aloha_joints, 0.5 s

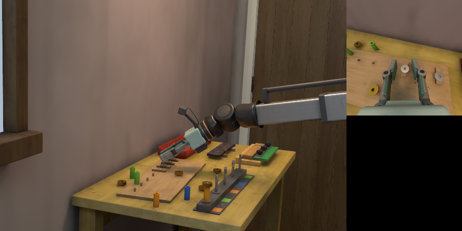R joints 6 78 170 170 41 -32 129, 1004 -24 826, 78 26 -57, 32 -95 0, 36. Torso joints 637. Camera 415 1450 1220, 35 -92 -17, -93 -37 4
[0.108, 1.355, 0.170, 0.170, 0.717, -0.554, 2.248, 0.38, 0.637]

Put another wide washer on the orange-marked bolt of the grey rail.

[0.109, 1.342, 0.171, 0.171, 0.729, -0.542, 2.233, 0.38, 0.637]
